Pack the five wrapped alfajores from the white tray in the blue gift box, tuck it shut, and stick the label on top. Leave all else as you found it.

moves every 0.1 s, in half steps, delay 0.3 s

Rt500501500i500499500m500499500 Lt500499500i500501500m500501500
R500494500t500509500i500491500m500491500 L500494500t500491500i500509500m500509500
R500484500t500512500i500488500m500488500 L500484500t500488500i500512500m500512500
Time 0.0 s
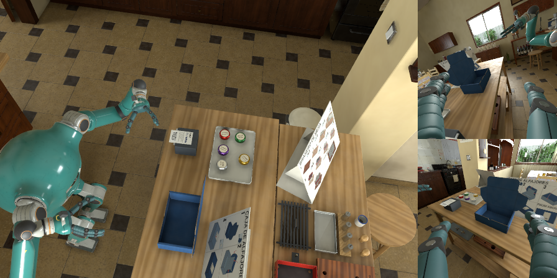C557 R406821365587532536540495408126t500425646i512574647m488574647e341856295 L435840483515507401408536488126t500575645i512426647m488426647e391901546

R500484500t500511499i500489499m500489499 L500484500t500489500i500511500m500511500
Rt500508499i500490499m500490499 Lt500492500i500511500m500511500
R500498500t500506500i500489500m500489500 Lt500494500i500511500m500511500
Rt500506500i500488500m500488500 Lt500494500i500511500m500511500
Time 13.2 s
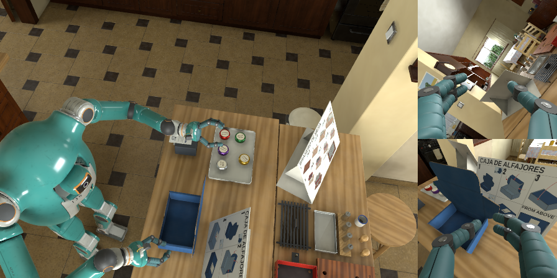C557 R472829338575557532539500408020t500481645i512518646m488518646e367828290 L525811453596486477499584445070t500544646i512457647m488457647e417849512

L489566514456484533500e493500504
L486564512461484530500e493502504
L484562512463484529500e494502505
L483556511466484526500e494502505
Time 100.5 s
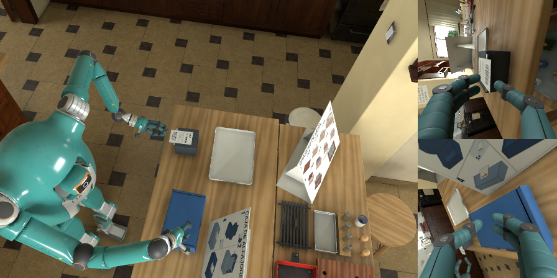C557 R492855364541574553455567441016t500483645i512516647m488516646e397836331 L457872495592534482467594507023t500521645i512480646m488480646e367804549

L530502494t500497499i500502499m500502499e530502501
L519500497t500500501i500500501m500500501e515504499
L506502499501500502500t500497499i500502500m500502500e503500501
Li500502500m500502500
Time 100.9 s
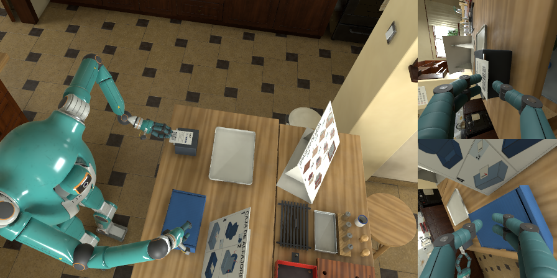C557 R492855364541574553454567441016t500483645i512516647m488516646e397836331 L465876495592534482467594507018t500517645i512482646m488482646e373808549

Lt500499500i500501500m500501500
Lt500497500i500502500m500502500
Lt500497501i500504501m500503501
Lt500497501m500504501
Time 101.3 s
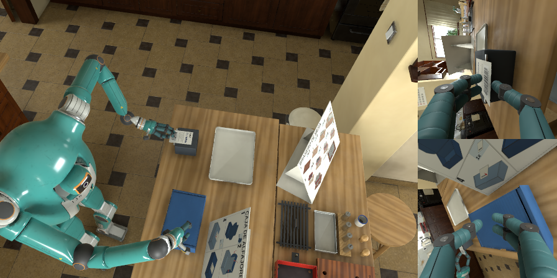C557 R492855364541574553455567441016t500483645i512516647m488516646e397836331 L467876494592534482466594507015t500515645i512483646m488483646e375809549

Lt500496500i500504500m500504500
Lt500495500i500506500m500506500
Lt500495500m500506500
Lt500496500i500505500m500505500
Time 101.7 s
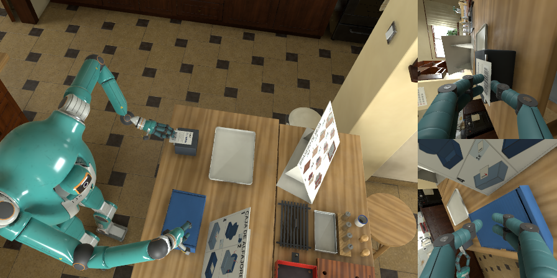C557 R492855364541574553455567441016t500483645i512516647m488516646e397836331 L467876494592534482466594507008t500512645i512487647m488486647e375809549

Lt500497500i500505500m500506500
L500500500t500497499i500503499m500502499
Lt500496498i500503498m500503498
L500500500m500502498
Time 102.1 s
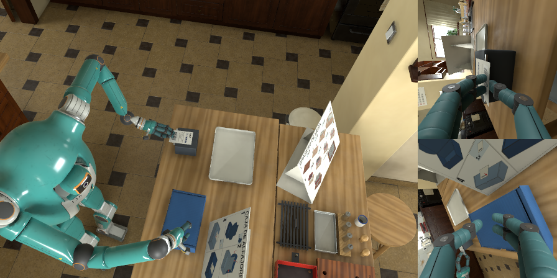C557 R492855364541574553455567441016t500483645i512516647m488516646e397836331 L467876494592534482467594507000t500508646i512491647m488491647e375809549

Lt500494497i500505498m500505498
L498496501t500495498
L496478502
L492458502
